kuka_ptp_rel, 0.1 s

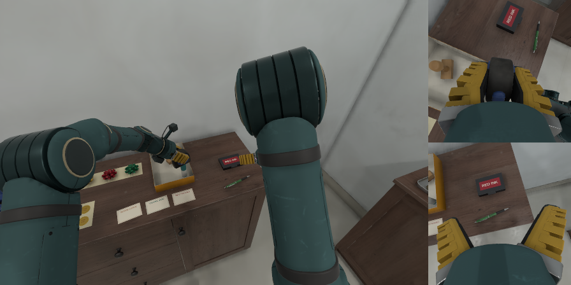R joints -33 38 -71 128 125 35 48, 532 -362 193, 70 -8 -71, -10 -99 0, 87. L joints -21 57 -11 79 47 37 84, 664 -95 172, 18 -65 -74, -96 -28 0, 29. Torso joints 109. Camera 90 -29 716, 72 -26 -65, -34 -94 0

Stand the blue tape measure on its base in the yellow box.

L: PTP_REL {A1 1.38, A2 1.12, A3 -0.68, A4 -2.30, A5 0.22, A6 0.50, A7 0.88}
L: GRIP(5.2)
